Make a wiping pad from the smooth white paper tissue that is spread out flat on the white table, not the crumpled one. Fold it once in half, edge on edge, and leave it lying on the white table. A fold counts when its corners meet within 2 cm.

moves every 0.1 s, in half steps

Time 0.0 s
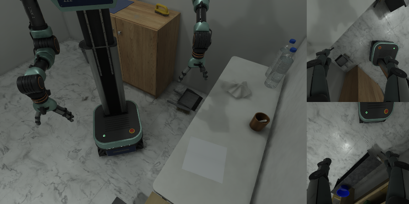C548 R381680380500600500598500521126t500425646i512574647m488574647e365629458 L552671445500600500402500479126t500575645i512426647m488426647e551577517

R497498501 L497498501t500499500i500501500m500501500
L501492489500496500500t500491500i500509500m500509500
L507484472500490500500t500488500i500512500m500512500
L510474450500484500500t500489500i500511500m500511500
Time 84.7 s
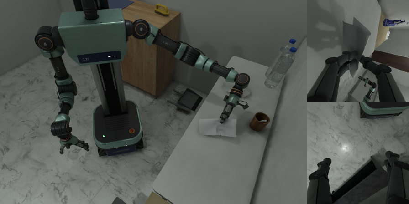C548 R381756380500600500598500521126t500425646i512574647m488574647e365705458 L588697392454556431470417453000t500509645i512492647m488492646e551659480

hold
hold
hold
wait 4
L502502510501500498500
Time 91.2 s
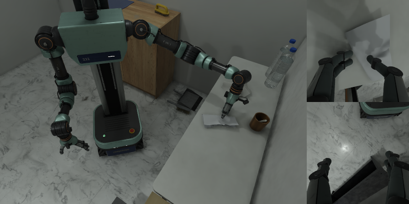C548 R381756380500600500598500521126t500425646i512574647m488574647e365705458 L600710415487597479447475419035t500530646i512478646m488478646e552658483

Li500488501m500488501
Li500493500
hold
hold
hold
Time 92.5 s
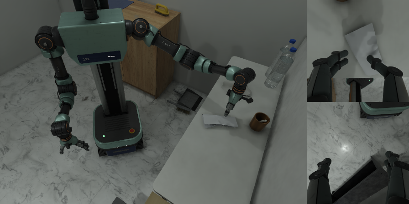C548 R381756380500600500598500521126t500425646i512574647m488574647e365705458 L600698410498600496445495417044t500530646i512469647m488469647e549656468

L497474468506500496500
L499480475504500497500
L498488486
hold
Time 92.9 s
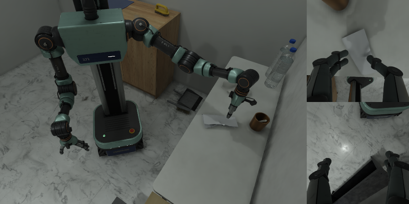C548 R381756380500600500598500521126t500425646i512574647m488574647e365705458 L601693404500600500445500416044t500530646i512469647m488469647e546653459

hold
hold
hold
L485504504497492501500
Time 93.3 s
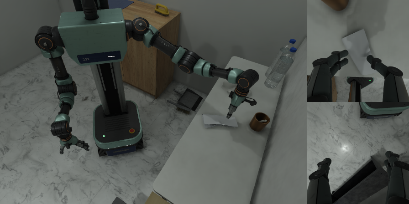C548 R381756380500600500598500521126t500425646i512574647m488574647e365705458 L600693404500600500445500416044t500530646i512469647m488469647e546653459

L470512503495482502500
L455518506495474502500
L446520506495472502500
L442522506496470505500
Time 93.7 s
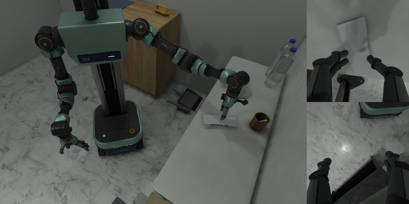C548 R381756381500600500598500521126t500425646i512574647m488574647e365705458 L591698404499600496462496407044t500530646i512469647m488469647e547661468

L443520504496470503500
L443518504496468503500
L441520503497468501500
L449526505497474501500
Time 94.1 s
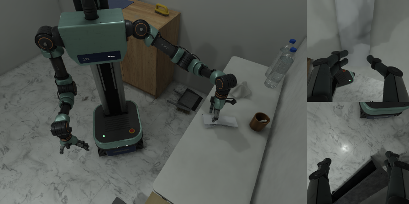C548 R381756380500600500598500521126t500425646i512574647m488574647e365705458 L579703405500600494484494401044t500530646i512469647m488469647e546666477

L458532505497482501500
L477532502499490502500
L488528501
L496522500
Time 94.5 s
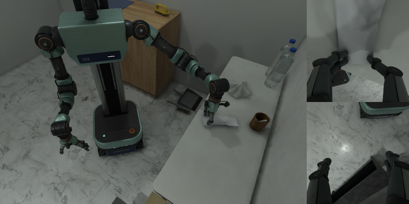C548 R381756380500600500598500521126t500425646i512574647m488574647e365705458 L574710405499600493491493401044t500530646i512469647m488469647e545669480

L497516501
L498512504
L498508504
hold
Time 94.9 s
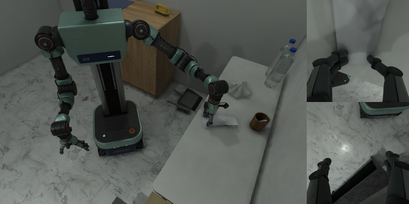C548 R381756380500600500598500521126t500425646i512574647m488574647e365705458 L574713405499600493491493401044t500530646i512470646m488469647e544670481

hold
hold
L497486501
L499470502
L506452501
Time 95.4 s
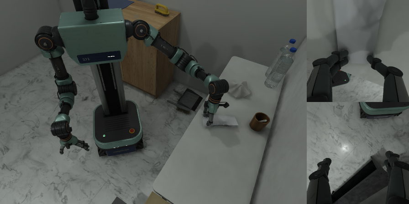C548 R381756380500600500598500521126t500425646i512574647m488574647e365705458 L574711405499600493491493401044t500530646i512470646m488469647e545670481

L517444501
L534448498
L546462497
L544478496
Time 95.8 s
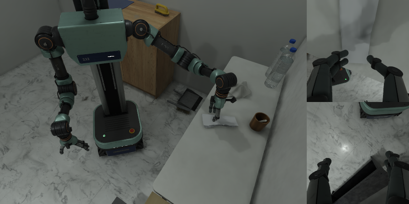C548 R381756380500600500598500521126t500425646i512574647m488574647e365705458 L581700405499600493491493401044t500530646i512470646m488469647e547665476

L534488498
L518494500
hold
hold
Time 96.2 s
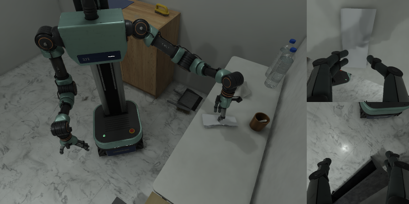C548 R381756380500600500598500521126t500425646i512574647m488574647e365705458 L586699404499600493491493401044t500530646i512470646m488469647e547663473

hold
L515498501
L536498499
L552498498
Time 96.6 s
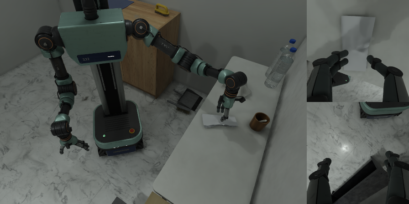C548 R381756381500600500598500521126t500425646i512574647m488574647e365705458 L590699404499600493491493401044t500530646i512470646m488469647e547662471

L558502499
L560506499
L555514500
L542528500
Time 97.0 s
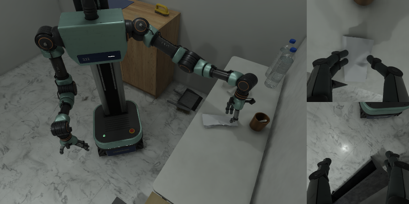C548 R381756380500600500598500521126t500425646i512574647m488574647e365705458 L603701403498600493491493401044t500530646i512470646m488469647e546655461

L528536502
L513536501
L504530502
L499522502
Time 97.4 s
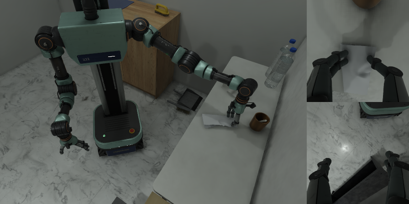C548 R381756380500600500598500521126t500425646i512574647m488574647e365705458 L607710403499600493491493401044t500530646i512470646m488469647e546652457

L497514501
L497512501
L497510501
L497504501
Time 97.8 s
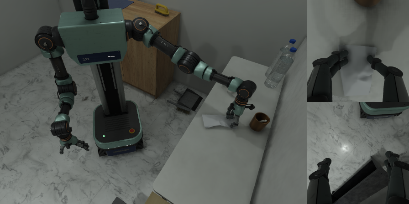C548 R381756381500600500598500521126t500425646i512574647m488574647e365705458 L607713403499600493491493401044t500530646i512470646m488469647e545652456

hold
hold
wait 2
L497488501
L497476501
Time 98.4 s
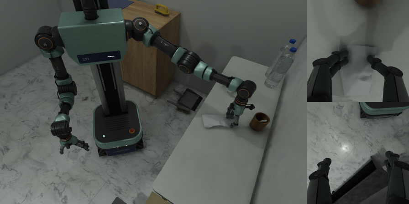C548 R381756380500600500598500521126t500425646i512574647m488574647e365705458 L607713403499600494491494401044t500530646i512470646m488469647e545652456

L496460503496502498500
L492446503494502499500
L490442502491504500500
L487446499488508501500
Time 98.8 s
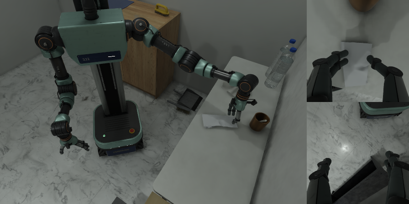C548 R381756380500600500598500521126t500425646i512574647m488574647e365705458 L607703403499599490489490401044t500530646i512470646m488469647e547653461

L487456499488508503500
L487468499490506502500
L492482498495504502500
L496492500
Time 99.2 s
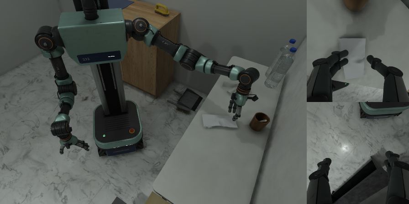C548 R381756381500600500598500521126t500425646i512574647m488574647e365705458 L605696402498599483484483403044t500530646i512470646m488469647e549654465

hold
hold
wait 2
L498496504
hold
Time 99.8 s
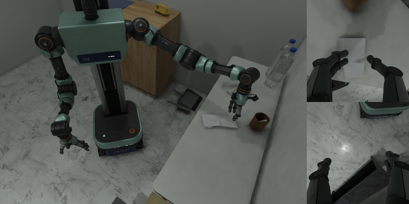C548 R381756380500600500598500521126t500425646i512574647m488574647e365705458 L605696402497598483484483403044t500530646i512470646m488469647e549653465

hold
L497496501
hold
L496494500500502500500t500505500i500496500m500497500
L487486494498508499500t500513500i500488500m500489500
L478474485496516500500t500521500i500480500m500481500
